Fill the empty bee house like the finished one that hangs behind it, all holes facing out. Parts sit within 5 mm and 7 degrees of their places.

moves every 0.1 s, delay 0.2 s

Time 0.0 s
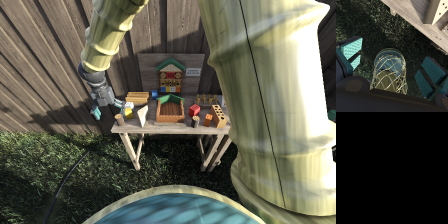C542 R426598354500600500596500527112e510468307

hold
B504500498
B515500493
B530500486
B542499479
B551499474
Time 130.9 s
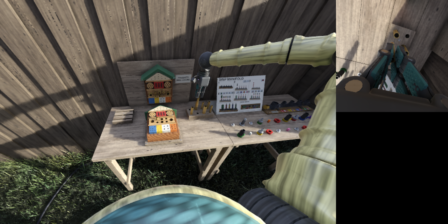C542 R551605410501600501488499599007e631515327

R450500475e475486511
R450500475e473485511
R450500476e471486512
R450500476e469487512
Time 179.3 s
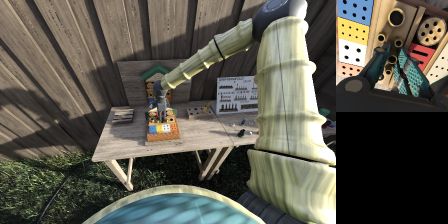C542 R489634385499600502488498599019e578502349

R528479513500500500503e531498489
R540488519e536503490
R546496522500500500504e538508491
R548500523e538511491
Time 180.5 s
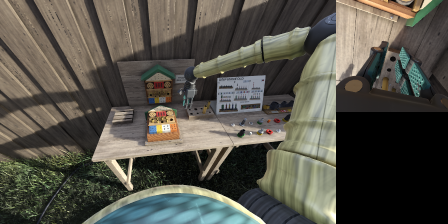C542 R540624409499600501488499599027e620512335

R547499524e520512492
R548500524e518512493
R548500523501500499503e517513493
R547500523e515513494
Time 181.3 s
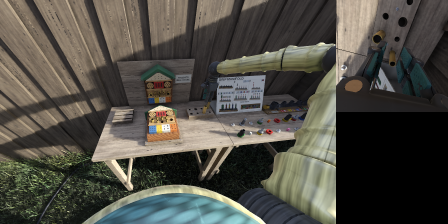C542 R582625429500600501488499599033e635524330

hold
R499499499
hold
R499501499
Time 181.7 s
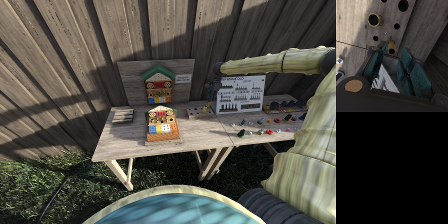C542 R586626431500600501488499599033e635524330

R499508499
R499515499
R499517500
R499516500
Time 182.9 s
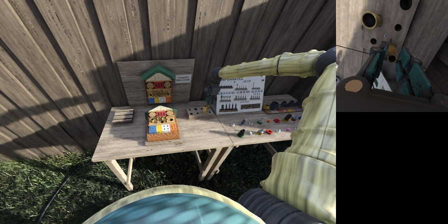C542 R586635431501600501488499599015e634527332

hold
R500489499e503499497
R500477499e504494493
R499461499e503488491
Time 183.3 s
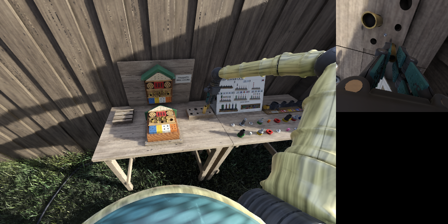C542 R586633431501600501488499599014e635526332

R498451499e502485489
R496446498e501482488
R491449495e499481489
R477460487e496481492
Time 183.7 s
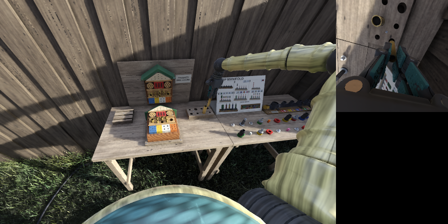C542 R585614431500600502488498599014e636520327

R463475480e492482495
R454488475e490484498
R452496473e488486501
R452500473e487486502
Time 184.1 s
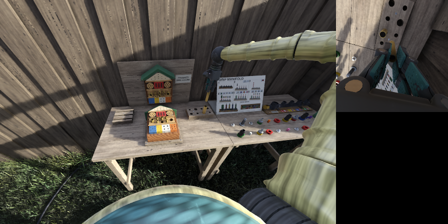C542 R574602425501600502488498599014e634514324

R452500473e485487504
R451500473e483486505
R451500472e481486505
R451500472e479486506
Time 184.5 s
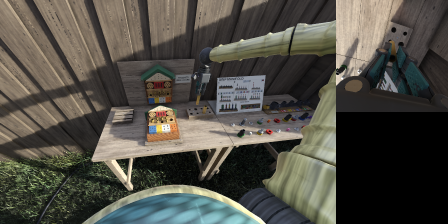C542 R553602413501600502488498599014e628508325

R452499473e477486507
R452499473500500501500e475485507
R451500473e473486508
R451500473e471486508
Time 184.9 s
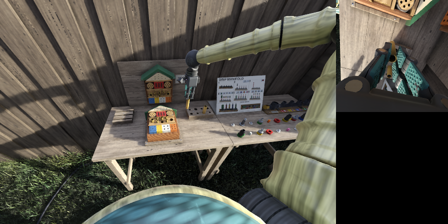C542 R532602402501600502488498599014e619501328

R452500473e469486508
R451500473e467487508
R452501474e465488508
R453504475e464490508
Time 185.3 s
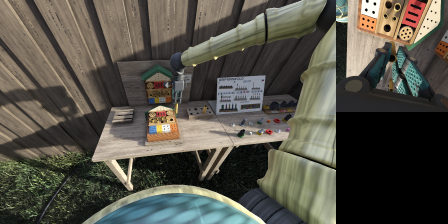C542 R509602388501600502488498599014e602493332

R457509476e465493509
R470515483e474498509
R485518492e484503509
R495513498
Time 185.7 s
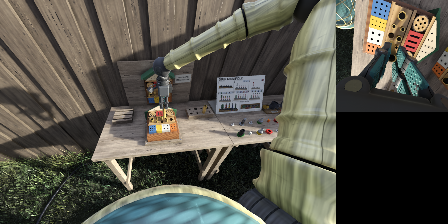C542 R491605379501600502488498599014e587489336

hold
hold
hold
hold
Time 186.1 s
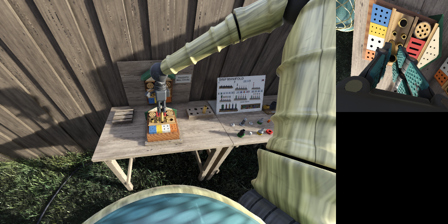C542 R490609378500600502488498599014e585490337

R500502500
R500505500
R500506499
R500505500
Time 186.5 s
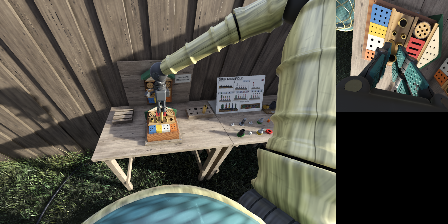C542 R490610378500600502488498599014e585490338

R500505500
R500506500
hold
R500501500
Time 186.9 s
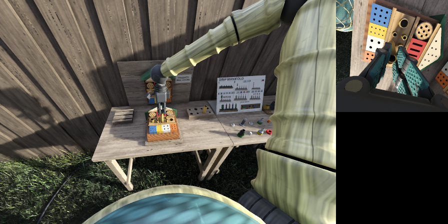C542 R490612378500600502488498599014e584491338

hold
hold
R500507500
R500514500
R499522500e495509510
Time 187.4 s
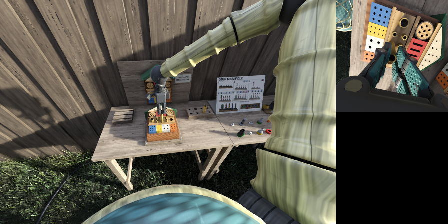C542 R490613378500600502488498599014e584491339

R499526500
R500527499
R500522499
R500515499
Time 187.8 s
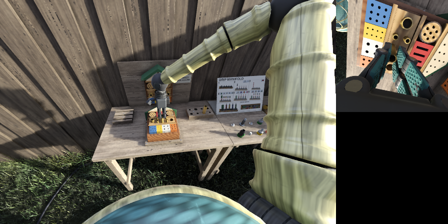C542 R490623378500600502488498599014e581495342

R500509500
R500504500
hold
hold
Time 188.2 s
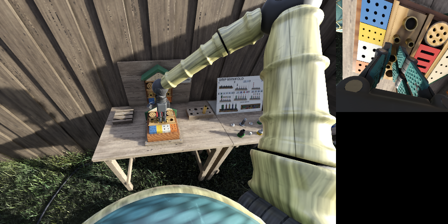C542 R490629378500600502488498599014e578497345

R499500500500500500510
R499500500500500500505
hold
hold
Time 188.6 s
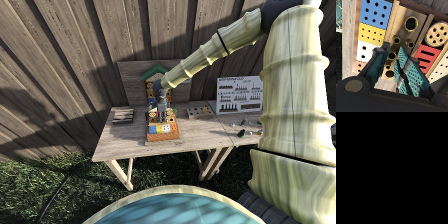C542 R490629378500600502488498599025e578497345

hold
hold
R502492500
R506485502e514498494
R520486509500500500503
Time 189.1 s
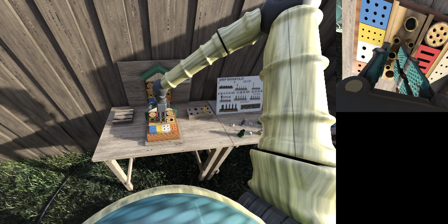C542 R490629378500600502488498599019e579496344

R536492516499500500505
R544497521e540508492
R546499522e540510492
R545500521e537510490
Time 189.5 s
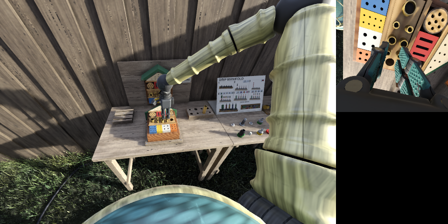C542 R501624383500600501488499599024e593498341

R546500520501500499504e536510489
R546500521e534511489
R546500522e532511489
R546500521e530512489
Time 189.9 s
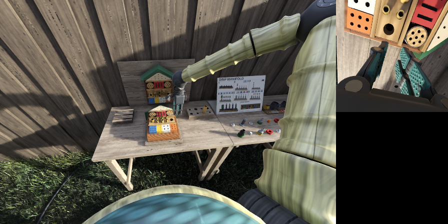C542 R519624391500600501488499599028e605502338

R545499521500500499505e529512489
R545499521e527512489
R545500521e525513489
R546500521e523513489
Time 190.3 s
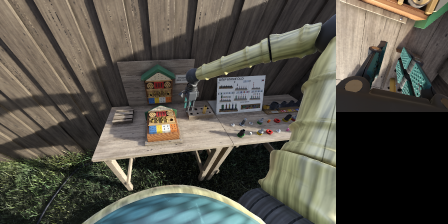C542 R539624401500600501488499599034e619508333

R545500522500500500504e521512490
R544500521e519512491
R541501519e517512493
R532503514e512510496
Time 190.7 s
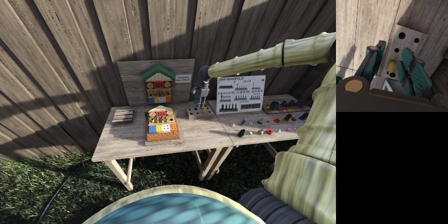C542 R559624410500600501488499599037e630513328

R520505509e506507499
R508504504e501503500
R501501501e499500501
R499499500501501499500e499499500
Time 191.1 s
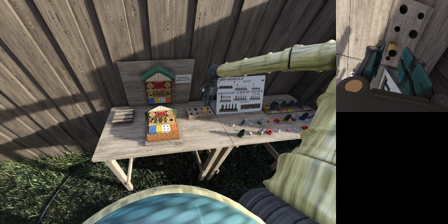C542 R574626416500600501488499599037e636518326

hold
hold
R499505500
R499512499
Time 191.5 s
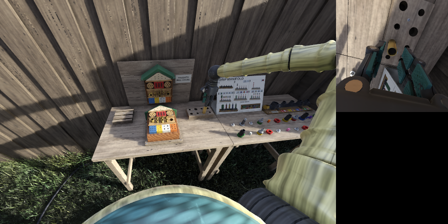C542 R574626417500600501489499599037e636518326

R500515499
R500514500
R499513500
R499512499
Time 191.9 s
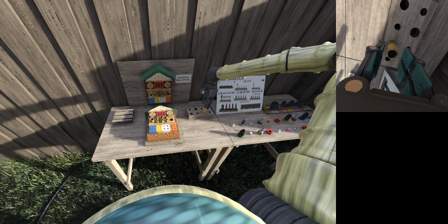C542 R575631417501600501489499599037e635520327

R499507499
hold
hold
R499500500500500500463
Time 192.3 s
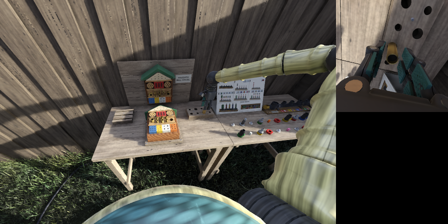C542 R574635417501600501489499599037e634521329

hold
hold
hold
R500499499
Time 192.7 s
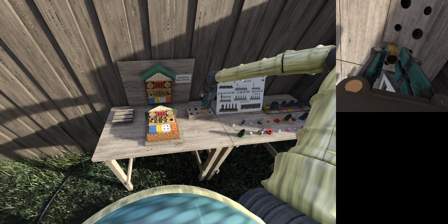C542 R574635417501600501489499599021e634521329

hold
hold
R499490500e503499497
R499478500e504495493
R499463500e504489489
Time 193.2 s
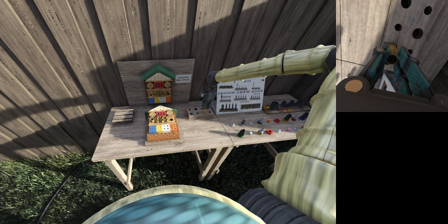C542 R574634417501600501489499599020e635521328

R498453499e503485487
R494450497e501483487
R487454493e498482489
R472468486e491482495
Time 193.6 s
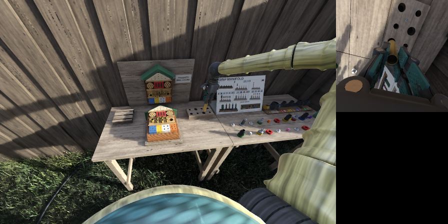C542 R573616416500600502489498599020e636515323

R459482480e485482501
R453494477e481483505
R451498476e480485508
R452500476
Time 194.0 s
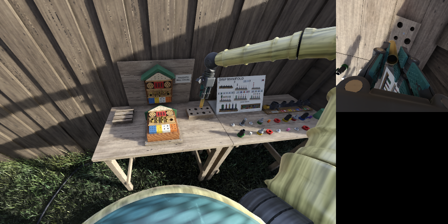C542 R558606409501600502489498599020e631507322

R452500476
R452500476e475487509
R451500476e474488510
R452500477e472487510
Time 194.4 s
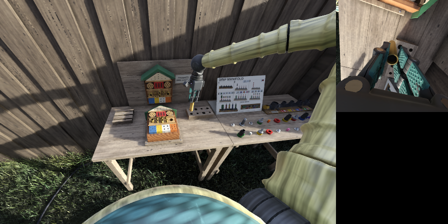C542 R537607399501600502488498599020e620500326

R452500477500500501500e470486510
R453501477e468487509
R455502478e468489509
R466505483e475494509
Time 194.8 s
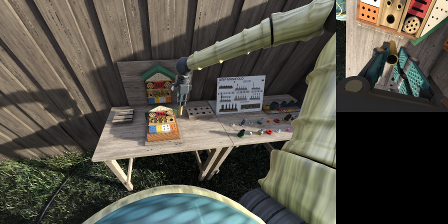C542 R519607390501600502488498599020e610495329

R479509489
R491507495
hold
R500499500
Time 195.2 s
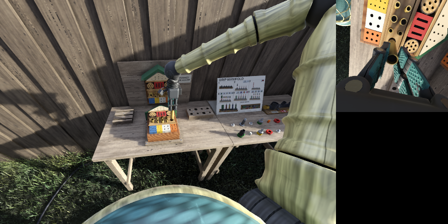C542 R506610384501600502488498599020e598492333

hold
hold
R500502500
R500505500
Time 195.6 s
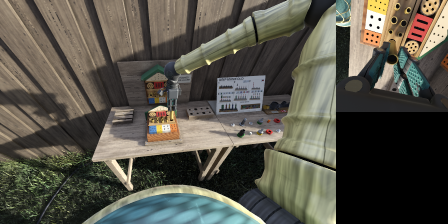C542 R506610384500600502488498599020e598492333

R500506500
R500505500
R500505500
R500506500
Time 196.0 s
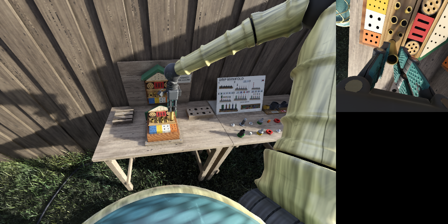C542 R506612384500600502488498599020e597493334

hold
R499502500
hold
hold
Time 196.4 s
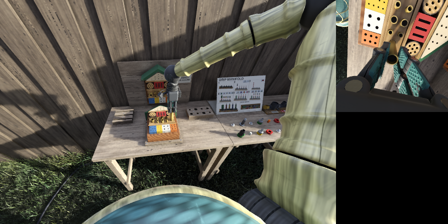C542 R506614384500600502488498599020e597493335

R500501500
R500508500
R500517499
R500526499e495510511
R500530500e494513513
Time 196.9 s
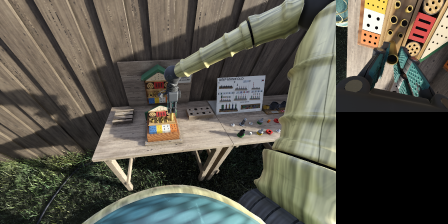C542 R506615384500600502488498599020e596493336

R500531500
R500527500
R500519499
R500512499
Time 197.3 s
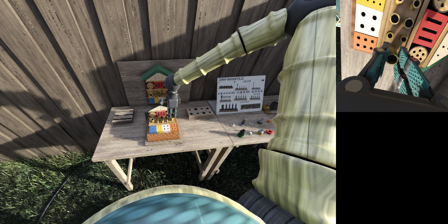C542 R506629384500600501488499599020e591499342

hold
hold
hold
hold
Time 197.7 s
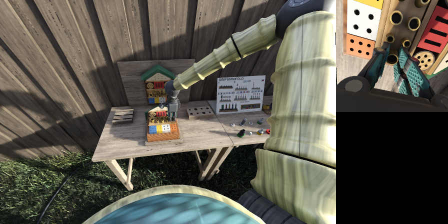C542 R506634384500600502488498599020e590500343

R499500500500500500510
R499500500500500500505
hold
hold
hold
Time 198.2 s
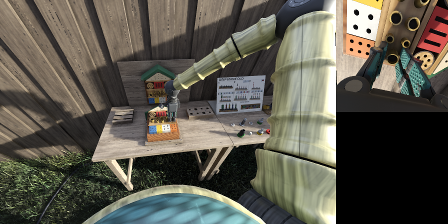C542 R506634384500600502488498599030e590500343

hold
hold
R500492499
R500484498500500500513e508496494
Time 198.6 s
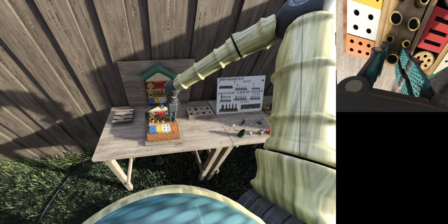C542 R506634384500600502488498599025e590500343

R500473493
R502467487499500500540
R503466477499500500532
R503469468499500500540e516483477
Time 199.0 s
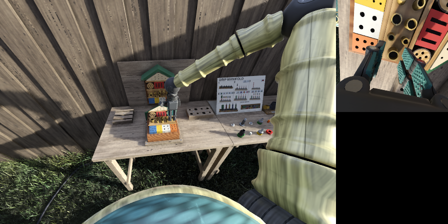C542 R506625382500600502488498599041e595496338

R503472465499500500529e516485477
R504475468499500499530e515487479
R503481475
R501487483499500500500
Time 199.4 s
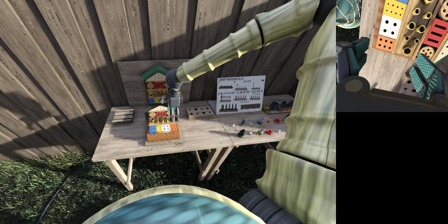C542 R508612369500600501488499599104e602488328

R500494492
hold
hold
hold
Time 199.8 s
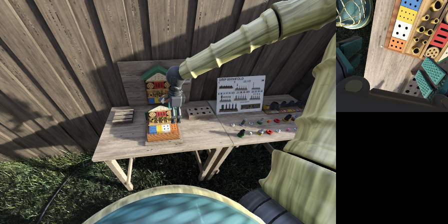C542 R509607363500600501488499599112e604486325

hold
hold
hold
hold
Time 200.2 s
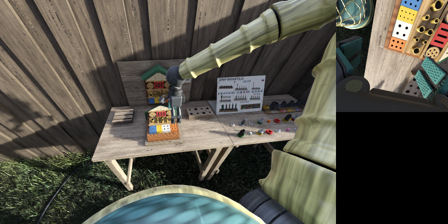C542 R509607363500600500488500599112e604487325

hold
hold
hold
hold
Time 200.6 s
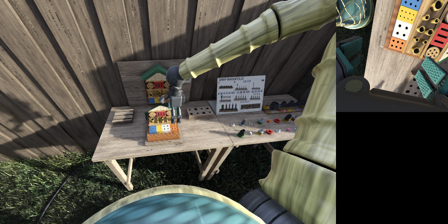C542 R509607363500600500488500599112e604487325

hold
hold
hold
hold
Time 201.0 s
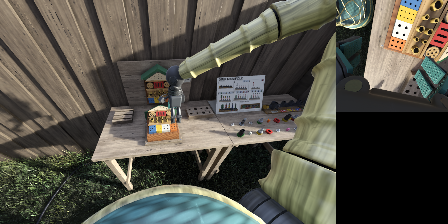C542 R509607363500600500488500599112e604487325

done
